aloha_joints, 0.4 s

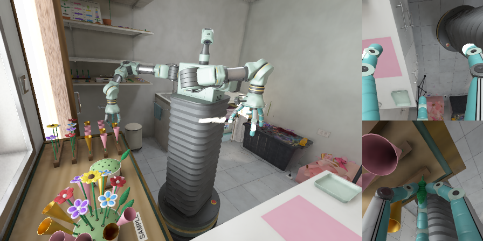R joints 98 68 -124 104 -115 74 16, 422 -426 115, 0 0 -100, -100 1 0, 15, tips 0 -17 146, 13 7 146, -13 8 146. L joints 94 -11 72 139 30 124 97, 254 400 325, 0 0 -100, 0 -100 0, 142, tips 0 82 147, 71 -41 147, -71 -41 147. Torso joints 451. Base. Camera 1004 574 591, -75 -55 -36, -61 79 8
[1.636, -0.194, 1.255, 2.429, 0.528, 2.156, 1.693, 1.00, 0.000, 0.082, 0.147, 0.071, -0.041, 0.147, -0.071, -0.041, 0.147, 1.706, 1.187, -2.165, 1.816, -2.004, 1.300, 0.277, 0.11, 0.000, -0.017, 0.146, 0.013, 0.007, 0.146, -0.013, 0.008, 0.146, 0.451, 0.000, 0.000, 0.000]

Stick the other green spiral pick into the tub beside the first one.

[1.636, -0.193, 1.255, 2.429, 0.529, 2.156, 1.693, 1.00, 0.000, 0.082, 0.147, 0.071, -0.041, 0.147, -0.071, -0.041, 0.147, 1.867, 1.223, -2.135, 1.945, -2.026, 1.499, 0.271, 0.00, 0.000, -0.009, 0.142, 0.003, 0.001, 0.140, -0.003, 0.002, 0.140, 0.451, 0.000, 0.000, 0.000]
